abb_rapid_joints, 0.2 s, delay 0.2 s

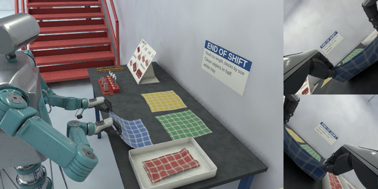R joints 58 34 -102 124 -33 -94 98, 462 -99 116, 67 0 -74, 74 1 67, 0, tips 16 38 125, 23 50 126, 4 47 126. L joints 12 27 -51 124 -47 -64 67, 463 109 116, 67 0 -74, -74 0 -67, 0, tips 15 -41 125, 20 -53 126, 3 -47 125. Torso joints 338. Base. Camera 267 -973 834, 30 82 -49, 94 -33 2
T_ROB_R: MoveAbsJ [57.8,34.5,-101.6,123.7,-33.2,-94.0,98.4], vmax, fine, tool0;
T_ROB_R: g_MoveTo 0.0;
T_ROB_R: Set_thumb [15.8,38.0,124.9];
T_ROB_R: Set_index [23.4,50.0,125.6];
T_ROB_R: Set_middle [4.2,47.1,125.5];
T_ROB_L: MoveAbsJ [12.0,26.7,-51.1,124.4,-47.3,-64.1,66.7], vmax, fine, tool0;
T_ROB_L: g_MoveTo 0.0;
T_ROB_L: Set_thumb [14.8,-40.6,125.1];
T_ROB_L: Set_index [20.5,-52.7,126.2];
T_ROB_L: Set_middle [3.2,-46.6,125.1];
Set_torso [337.8];
Set_base [0.0,0.0,0.0];

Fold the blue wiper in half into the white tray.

T_ROB_R: MoveAbsJ [58.3,34.7,-100.7,124.0,-31.8,-93.6,98.0], vmax, fine, tool0;
T_ROB_R: Set_thumb [17.1,55.6,118.2];
T_ROB_R: Set_index [20.2,38.1,120.5];
T_ROB_R: Set_middle [4.2,41.4,121.8];
T_ROB_L: MoveAbsJ [12.7,26.5,-50.9,125.0,-45.5,-65.1,65.1], vmax, fine, tool0;
T_ROB_L: Set_thumb [16.4,-59.8,117.7];
T_ROB_L: Set_index [19.6,-38.1,120.2];
T_ROB_L: Set_middle [4.3,-41.5,122.2];
